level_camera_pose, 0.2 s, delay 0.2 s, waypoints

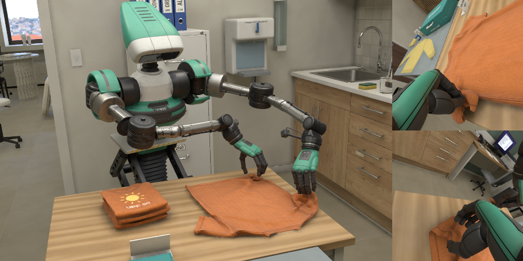R 193 602 1458, 3 100 -1, 94 -3 -35, 42, tips 15 18 124, 21 75 125, 5 75 125, -12 76 121, -28 78 109. L 327 590 1244, 7 100 -4, 58 -1 82, 0, tips 14 -44 124, 20 -50 126, 4 -45 124, -12 -46 122, -27 -49 109. Base. Camera 641, -1 28 96, 100 4 0
R548651615503600499594497465042t500500500i500500500m500500500r500500500l500500500 L582648561507600496558499582000t500500500i500500500m500500500r500500500l500500500 B500500500

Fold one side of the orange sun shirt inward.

R548651615504600498584495445041t500501500i501501500 L582648561506600497557499582000t505467482i499520491m501508496
